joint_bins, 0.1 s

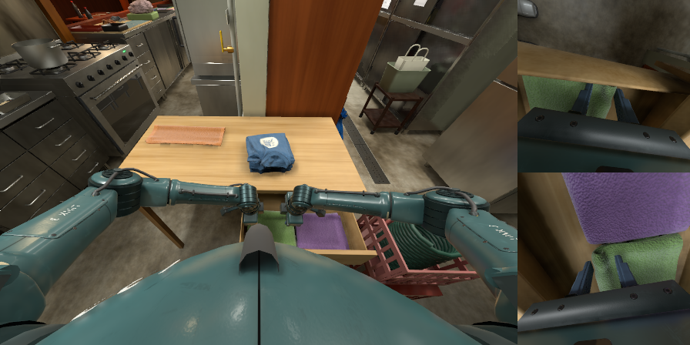R joints 54 33 -96 93 45 -61 -16, 430 -114 714, 21 7 -97, -98 1 -21, 40. L joints 61 16 -105 85 49 -60 -5, 434 21 716, 23 -7 -97, 97 1 23, 40. Torso joints 422. Base. Head 0 49. Camera 107 0 1347, 66 0 -75, 0 -100 0

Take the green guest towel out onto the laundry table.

130 130 129 132 129 125 128 92 130 130 129 133 129 125 129 92 128 128 128 128 128 128
